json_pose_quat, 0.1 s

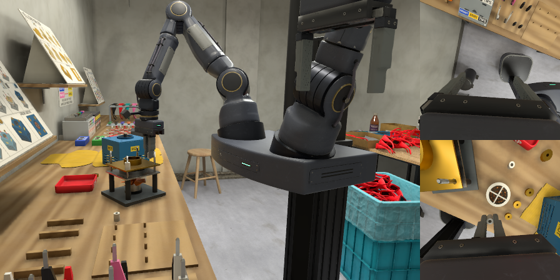R 334 -306 96, 0 0 -100, 31 -95 0, 14. L 299 438 343, 0 0 -100, 0 -100 0, 110. Base. Camera 654 744 337, -46 -87 -17, -88 47 2
{"right": {"position": [0.334, -0.306, 0.096], "rotation": [0.001, -0.988, -0.156, 0.001], "gripper": 0.014}, "left": {"position": [0.299, 0.438, 0.343], "rotation": [0.000, 1.000, 0.000, -0.001], "gripper": 0.110}, "base": [0.000, 0.000, 0.000]}

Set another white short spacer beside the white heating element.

{"right": {"position": [0.317, -0.319, 0.058], "rotation": [0.000, -0.988, -0.156, 0.001], "gripper": 0.000}, "left": {"rotation": [0.000, 1.000, 0.000, 0.000]}}
